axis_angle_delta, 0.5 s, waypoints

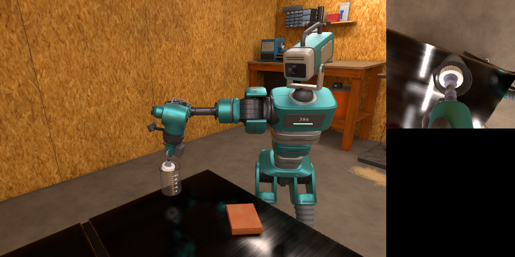R 311 -476 98, -6 -24 -97, -98 22 0, 0. Camera 1042 -274 489, -93 -14 -33, -14 99 -4

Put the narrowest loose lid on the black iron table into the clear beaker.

position: 0.0 0.0 -5.5; rotation: 0.41 -0.89 -0.19 0.2
